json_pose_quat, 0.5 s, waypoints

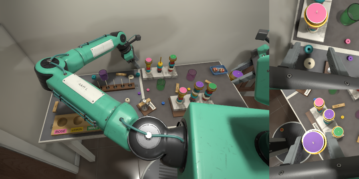R 369 -53 338, 7 49 -87, 99 -13 0, 46. L 608 366 134, 13 -45 -88, -97 -26 0, 54. Base. Camera -59 250 788, 57 13 -81, 15 -99 -4
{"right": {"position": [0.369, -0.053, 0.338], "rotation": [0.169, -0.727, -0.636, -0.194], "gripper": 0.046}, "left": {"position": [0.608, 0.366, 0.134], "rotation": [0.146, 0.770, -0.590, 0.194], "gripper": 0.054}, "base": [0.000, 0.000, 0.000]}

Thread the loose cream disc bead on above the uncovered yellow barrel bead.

{"right": {"position": [0.369, -0.053, 0.339], "gripper": 0.033}, "left": {"position": [0.594, 0.409, 0.057], "rotation": [0.159, 0.756, -0.603, 0.201]}}
